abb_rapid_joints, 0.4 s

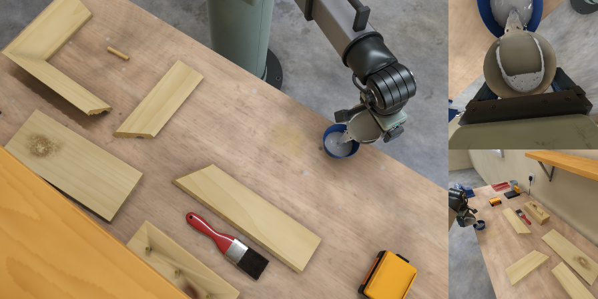R joints 37 104 89 147 18 -105 -92, 657 -370 86, 15 26 -95, -87 50 0, 91. Camera 581 -843 862, -22 25 -94, 81 58 -4
MoveAbsJ [36.6,103.7,88.6,147.3,18.0,-105.0,-92.1], vmax, fine, tool0;
g_MoveTo 91.4;

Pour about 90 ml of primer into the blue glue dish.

MoveAbsJ [37.8,103.4,89.0,147.6,21.9,-105.2,-92.4], vmax, fine, tool0;
g_MoveTo 83.7;
